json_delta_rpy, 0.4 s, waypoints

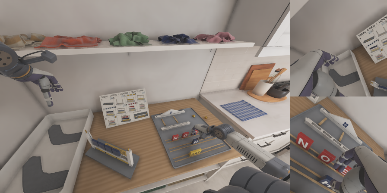R 377 -529 104, 0 0 -100, 99 -10 0, 24, tips 15 27 124, 24 66 125, 7 66 125, -10 40 66, -22 39 59. L 592 200 510, 0 0 -100, -100 0 0, 96, tips 15 12 123, 21 -106 124, 4 -106 125, -13 -107 122, -28 -104 102. Base. Head -22 35. Camera 132 -33 745, 76 -30 -57, -37 -93 0

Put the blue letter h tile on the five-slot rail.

{"right": {"position": {"x": -4.9, "y": -18.1, "z": -15.2}, "rotation": {"roll": -0.5, "pitch": 0.2, "yaw": -0.5}, "thumb": {"thumb_x": 0.0, "thumb_y": 0.1, "thumb_z": 0.0}, "index": {"index_x": 0.0, "index_y": 0.1, "index_z": 0.0}, "middle": {"middle_x": -0.1, "middle_y": 0.7, "middle_z": 0.1}, "ring": {"ring_x": -0.1, "ring_y": -0.2, "ring_z": 0.4}, "little": {"little_x": 0.1, "little_y": 0.3, "little_z": 0.1}}, "left": {"position": {"x": -0.2, "y": 0.1, "z": 0.2}}, "base": {"forward": 0.0, "left": 0.1, "turn_left": 0.0}}
